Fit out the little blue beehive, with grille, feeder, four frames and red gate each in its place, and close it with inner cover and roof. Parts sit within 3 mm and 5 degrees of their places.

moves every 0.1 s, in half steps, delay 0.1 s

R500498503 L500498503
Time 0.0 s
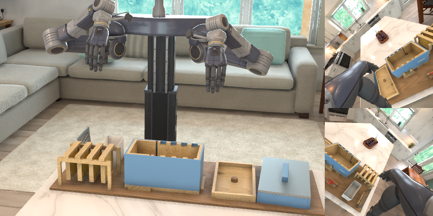C519 R443607690500600500488500401096t515488623i521606624m504606625r487607622l472604602e387596749 L543621671500600500512500599096t515512623i521394624m504394625r487393622l472396602e601612734

R500494503 L500494503
R500480503e501484499 L500480503e499482499
R500464503e501468499 L500464503e497466497
R499452504e503456497 L500450503e496456496
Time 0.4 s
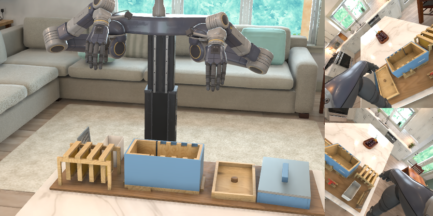C519 R443604690500600500488500401096t515488623i521606624m504606625r487607622l472604602e387595749 L544618671500600500512500599096t515512623i521394624m504394625r487393622l472396602e601611734

R499450504e501456499 L499450504e496454496
R500456503e501458499 L499456504e499458499
R500460503e501462499 L500460503e499460499
R500464503e501466499 L500464500e499464499
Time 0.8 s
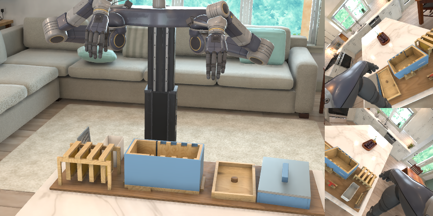C519 R443594690500600500488500401096t515488623i521606624m504606625r487607622l472604602e388585749 L543608671500600500512500599096t515512623i521394624m504394625r487393622l472396602e601601734

R500470503e499470499 L499470501e499470499
R500482503e497478500 L500482503e501478501
hold
hold
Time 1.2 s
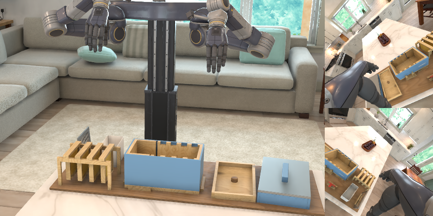C519 R443589690500600500488500401096t515488623i521606624m504606625r487607622l472604602e387578749 L544602671500600500512500599096t515512623i521394624m504394625r487393622l472396602e601594734

hold
hold
hold
Re504514490
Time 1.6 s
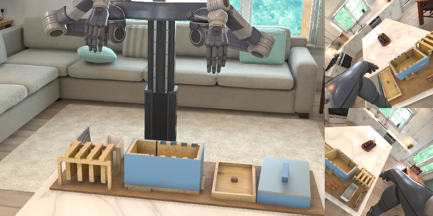C519 R443589690500600500488500401096t515488623i521606624m504606625r487607622l472604602e387578749 L544603671500600500512500599096t515512623i521394624m504394625r487393622l472396602e601594734

Re513526479
Re517532474
hold
hold
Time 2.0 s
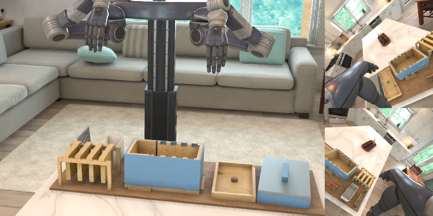C519 R443589690500600500488500401096t515488623i521606624m504606625r487607622l472604602e389583746 L544603671500600500512500599096t515512623i521394624m504394625r487393622l472396602e601594734

L499498504
R499498504
hold
hold
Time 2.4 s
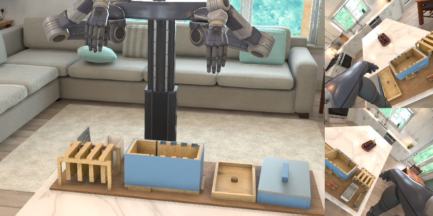C519 R443589690500600500488500401096t515488623i521606624m504606625r487607622l472604602e389583746 L543603671500600500512500599096t515512623i521394624m504394625r487393622l472396602e601594734

B504503499
B512509497
B523517494
B533525492
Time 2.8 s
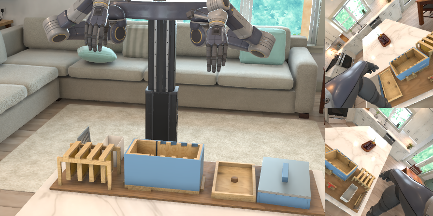C519 R443589688500600500488500401096t515488623i521606624m504606625r487607622l472604602e390583744 L544602669500600500512500599096t515512623i521394624m504394625r487393622l472396602e602594731

B541530491
B546533489
B548535489
B546534489
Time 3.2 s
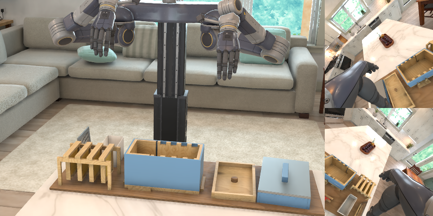C519 R452589668500600501485500401096t515488623i521606624m504606625r487607622l472604602e399583728 L552603645500600500515500599096t515512623i521394624m504394625r487393622l472396602e610594710

B542531490
B535525491
B526519493
B516511496
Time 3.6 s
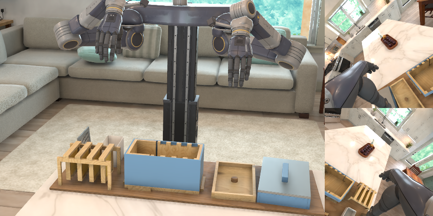C519 R459589650499600501482500402096t515488623i521606624m504606625r487607622l472604602e407583712 L558603625500600501518499598096t515512623i521394624m504394625r487393622l472396602e618594687

hold
hold
hold
hold
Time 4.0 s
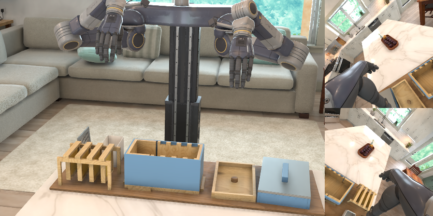C519 R459589649500600500481500402096t515488623i521606624m504606625r487607622l472604602e409583708 L557602623500600500519500598096t515512623i521394624m504394625r487393622l472396602e620594682

hold
hold
hold
hold
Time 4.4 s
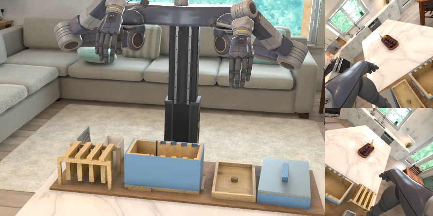C519 R459589648500600501481500402096t515488623i521606624m504606625r487607622l472604602e409583708 L558603622500600500519500598096t515512623i521394624m504394625r487393622l472396602e619594682

hold
hold
hold
R500500500r500497501 L500500500
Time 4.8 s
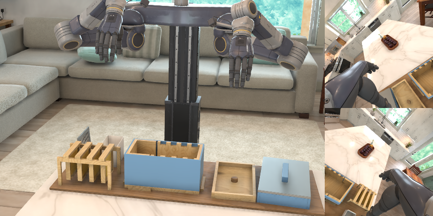C519 R459589649500600500481500402096t515488623i521606624m504606625r487607622l472604602e409583708 L557602623500600500519500598096t515512623i521394624m504394625r487393622l472396602e620594682

Ri501500500m501500500r500476499l501488505
Ri502500500m502500500r501442481l504457504
Ri502500500r502442455l507438480
Rr502465452l505453456
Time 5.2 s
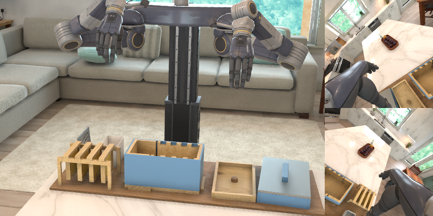C519 R459589648500600500481500402096t515488623i523605624m505606625r488559611l474572608e409583708 L558603622500600500519500598096t515512623i521394624m504394625r487393622l472396602e620594682

Rr501491470l502481458
Rr501499490l501499480
Rl500501493
Rr500500498l500501497
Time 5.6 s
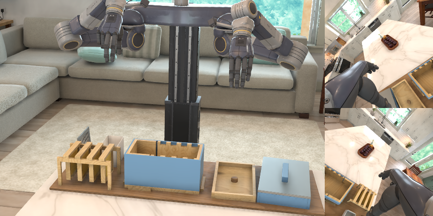C519 R459589649500600500481500402096t515488623i523606624m506606625r490540571l479539563e409583708 L558603623500600500519500598096t515512623i521394624m504394625r487393622l472396602e620594682

Rr500501496l500500497 Lr500504501
Rr500501496 Li501500500m501500500r500524499l501512505
Rr500500498 Li502500500m502500500r501557481l504543504
Rr500500499 Li502500500r502558455l507562480
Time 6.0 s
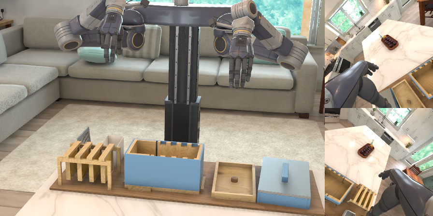C519 R459589648500600500481500402096t515488623i523606624m506606625r490540567l478539560e409583708 L558603623500600500519500598096t515512623i522395624m505394625r487412622l473405606e620594682

Lr503535451l505547455
Lr501509469l502519458
Ll500500478
Lr500500495l501499493
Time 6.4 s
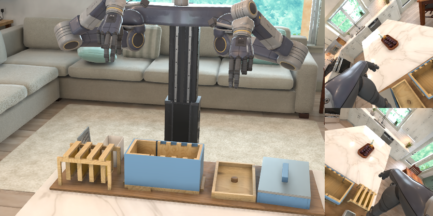C519 R459589648500600500481500402096t515488623i523606624m506606625r490540566l478539559e409583708 L558603623500600500519500598096t515512623i523394624m506394625r490460570l478462564e620594682

R499500504500498500500t500505501i500491501m500494500 L500502506500502500500t500495501i500509501m500506500r500500496
R496506507500494500500t500512501i500485501m500488500e492506509 L503510508500506500500t500488501i500515501m500512500
R490516513499488499500t500512501i500487500m500488500e479510524 L507520513500510500500t500488501i501513500m500512500
R485526519499482499500t500513500i501489500m500488500e466516540 L511534517500516500500t500487500i501511500m500512500
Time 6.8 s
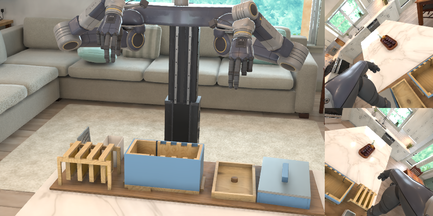C519 R458590649500600500485500401083t515497624i523593625m506597625r490540566l478539559e408584709 L558604623500600500522500598083t515503624i523407625m506403625r490460566l479461560e620595682

R479536524499474499500t500512500i501488500m500488500e461518554 L516548524500524500500t500488500i500512500m500512500
R473544527499468499500t500512500i500488500m500488500e458538560 L519560530500530500500t500488500i500512500m500512500
R472548528499466499500t500512500i500488500m501488500e465558553 L520566531500532500500t500488500i500512500m500512500
R472550528499464499500t500511500i500488500m501488500e475568548 L520568531500534500500t500489500i500507500m500512500
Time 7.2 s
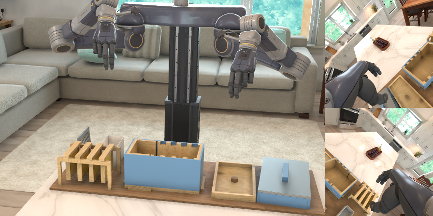C519 R453599654501600499505499400054t515512624i524578625m506582625r490540566l478539559e400589720 L562616628500600501539499592053t515489624i524422625m506418625r490460566l479461560e625606689

R472550528497464500500t500510500i500488500m500488500 L523572531500534500500t500490500i500505500m500505500
R471548527497464500500t500509500i500495500m500488500 L523570531500534500500t500498500i500503500m500505500
R471550530499464499500t500510500i500495500m500495500 L523568531500534500500t500497500
R471550530499464499500t500503500m500495500 L521568532500534500500t500496499i500503499m500503499l500500499
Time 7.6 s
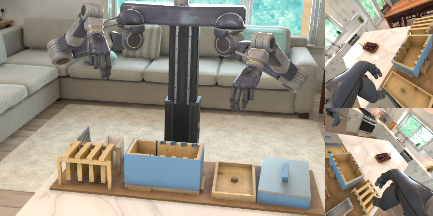C519 R447610659502600498532498405028t515524625i524566625m506567626r490540566l478539559e396604730 L566631635500600500562500579036t515479624i524429625m506427625r490460566l479461560e628620700

R472550528499464499500t500504500 L521568532500532500500t500499500i500501500m500501500l500500499e502544549
R472550528499464499500t500504499i499497499m500497499 L520560528500530500500t500496500i500502500m500502500
R472550528499464499500t500501500i500499500m500499500 L517548522500524500500t500501500i500499500m501500500l500500501
R471550527497464500500t500503499i500498499m500498499 L511534517500518500500t500501500i500499500
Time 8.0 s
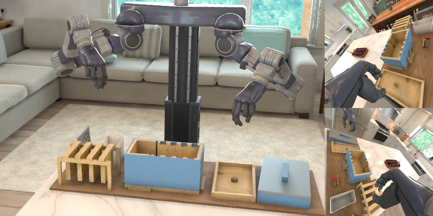C519 R441621665504600498556496417018t515530624i523562625m506563625r490540566l478539559e396618740 L571645640500600500578500562030t515476624i524431625m506430625r490460566l479461559e628631711

R471550527497464500500t501508498i500496499m500496499r500500497l501501498e509534531 L507522510500512500500t500501500
R472550528499464499500t500501500i500501500m500501500r500500499l501500500 L503510506
R471550530500464500500m500502501r500500501l500500501 L501502504
R472550528499462501500t499496501i500503501
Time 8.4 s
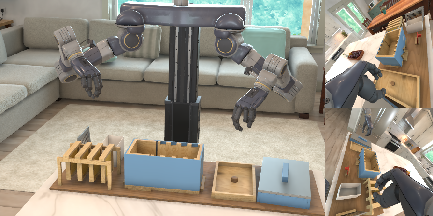C519 R435633671505600498576494435013t516533623i524561625m506562625r490540565l479539559e399627747 L572649642500600500582500557032t515477624i524430625m507429625r490460566l478461560e628634714

R472548528497462500500
R472548528499464499500
R472554528499464499500e504506516
R473564527499464499500e496494521
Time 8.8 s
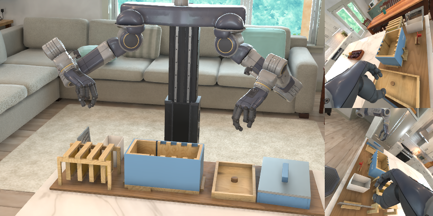C519 R429644677507600498591493459018t515530624i524563625m506563625r490540566l478539560e401632751 L572649642500600500582500557032t515477624i524430625m507429625r490460566l478461560e628634714

R475572526499468501500e500502520
R480576520499476501500e509516511
R489572511500486500500e514522508
R497554506500494500500
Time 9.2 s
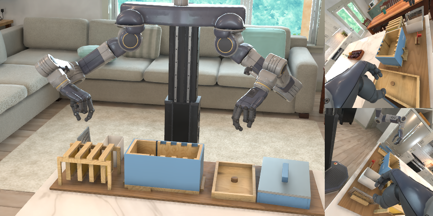C519 R424660681508600499597492479018t515530624i524563625m506563625r490540566l478539560e402634755 L572649642500600500582500557032t515477624i524430625m507429625r490460566l478461560e628634714

R500534503
hold
R501502501
hold
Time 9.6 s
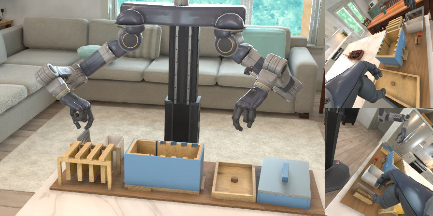C519 R424666682508600499598492480018t515530624i524563625m506563625r490540566l478539560e404637756 L572649642500600500582500557032t515477624i524430625m507429625r490460566l478461560e628634714

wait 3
R500498503 L503498503
hold
R501498504
hold
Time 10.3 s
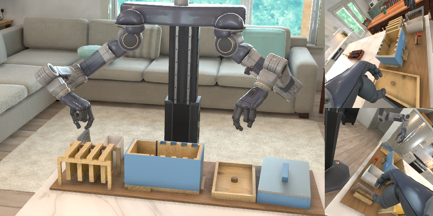C519 R424666682508600499598492480018t515530624i524563625m506563625r490540566l478539560e404637756 L572649642500600500582500557032t515477624i524430625m507429625r490460566l478461560e628634714

hold
R499512496500498497500
R499524493499496496500t500503500i500496500m500495500
R500530494t500504500i500495500
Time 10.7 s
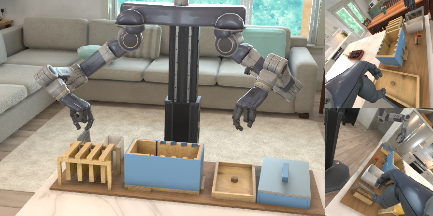C519 R424668681509600499598491481018t515530624i524563625m506563625r490540566l478539560e404637756 L572649642500600500582500557032t515477624i524430625m507429625r490460566l478461560e628634714

R500528497t500504500i500495500m500494500
R500518503t500504500i500494500m500494500
R501504504t500503500i500494500m500494500
R500498503500500500500t500504501i500494500m500494500
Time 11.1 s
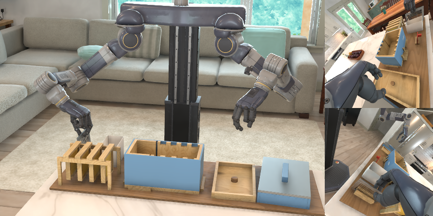C519 R424673680510600498598490482005t515536624i524556626m506555626r490540566l478539560e406639755 L572649642500600500582500557032t515477624i524430625m507429625r490460566l478461560e628634714

Rt500504500i500495499
Rt500503499i499498499m500498498
Rt501508497i499497498m499496497r500500498l501500498
Rt501513495i498494498m499493496r500500497
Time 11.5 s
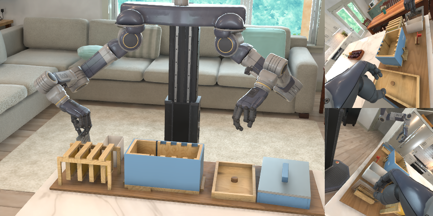C519 R424673680510600498598490482001t515537625i524553626m507553626r490540566l478539560e406639755 L573649642500600500582500557032t515477624i524430625m507429625r490460566l478461560e628634714

Rt501514494i498493497r500500497l501500497
R500496503t501514495i498492497m499492496r500500497
R500484503r500500497l501500497
R497468503r500500497
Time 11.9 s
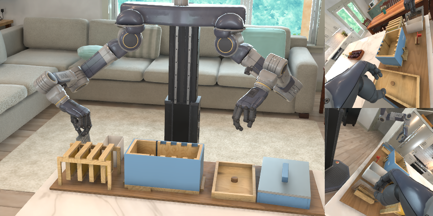C519 R424672680510600499598490482000t515538624i523552625m506552625r490540562l479539556e406639755 L572649642500600500582500557032t515477624i524430625m507429625r490460566l478461560e628634714

R497454503t502514495r500500497l500500498e483478494
R500442500i499494498r500500497l500500498e480472492
R518430496e483474483
R542422491500500503500r500501498l500501498e486474475
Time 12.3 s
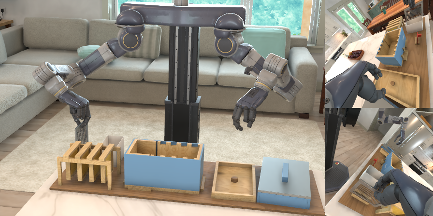C519 R423661680509600498598490482000t515538624i524552625m506552625r490540559l479539553e403635754 L572649642500600500582500557032t515477624i524430625m507429625r490460566l478461560e628634714

R565420485e487474465
R578424481500500503500e490472456
R585428477i498493497m500493497r499501499l500501499e493468445
R586434472501498501500e495466436
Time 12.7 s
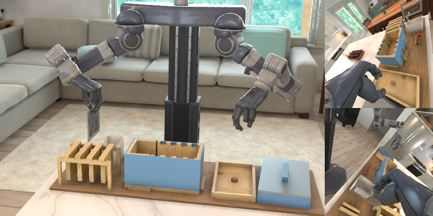C519 R438645676507600499598493482000t515538624i524552626m506552625r490541557l479540552e400630747 L572649642500600500582500557032t515477624i524430625m507429625r490460566l478461560e628634714

R586450461e502468426
R586470447500500500500r500501499l500501500e512470419
R587486437
R587496431
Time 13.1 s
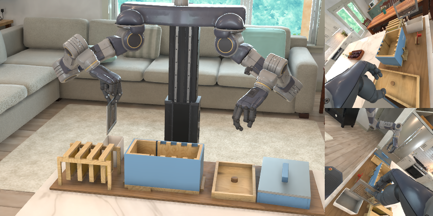C519 R456636666506600500598494483000t515538624i524552625m506552626r490542556l478542551e400622732 L572649642500600500582500557032t515477624i524430625m507429625r490460566l478461560e628634714

R586500430
R583500430e542478423
R583500430e549472422
R582502431e556476426
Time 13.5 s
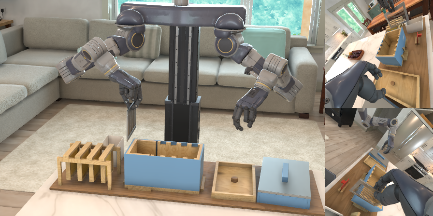C519 R475636650506600500598494483000t515538624i524552625m506552626r490542556l478542551e409618714 L573649642500600500582500557032t515477624i524430625m507429625r490460566l478461560e628634715

R576502437e559482434
R566504444e555480444
R542512463e538492467
R520520483
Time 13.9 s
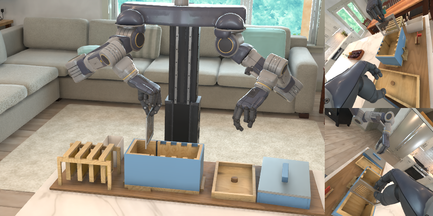C519 R491636636506600500598494483000t515538624i524552625m506552626r490542556l478542551e421613699 L573649642500600500582500557032t515477624i524430625m507429625r490460566l478461560e628634715

R503516497
hold
hold
hold
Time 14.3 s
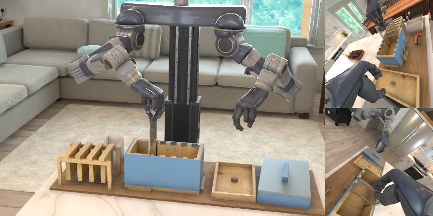C519 R493639635506600499598494483000t515538624i524552625m506552626r490542556l478542551e423614698 L573649642500600500582500557032t515477624i524430625m507429625r490460566l478461560e628634715

hold
hold
hold
R496500504
